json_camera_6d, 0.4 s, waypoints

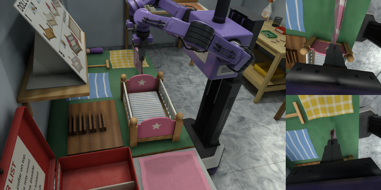R -49 -320 1291, -5 77 64, 98 -10 20, 3. L -7 -198 1147, -5 77 64, 97 -10 20, 3. Base. Camera 793, 5 -77 -63
{"right": {"position": [-0.049, -0.320, 1.291], "rotation": [-0.216, -0.630, 0.746, 0.975, -0.100, 0.198], "gripper": 0.003}, "left": {"position": [-0.007, -0.198, 1.147], "rotation": [-0.221, -0.630, 0.744, 0.974, -0.104, 0.201], "gripper": 0.003}, "base": [0.000, 0.000, 0.000]}

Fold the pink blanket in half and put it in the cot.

{"right": {"position": [-0.047, -0.359, 1.259], "rotation": [-0.216, -0.627, 0.749, 0.975, -0.096, 0.200], "gripper": 0.000}, "left": {"position": [-0.004, -0.236, 1.115], "rotation": [-0.228, -0.630, 0.742, 0.972, -0.105, 0.209], "gripper": 0.005}, "base": [0.000, 0.000, -0.001]}
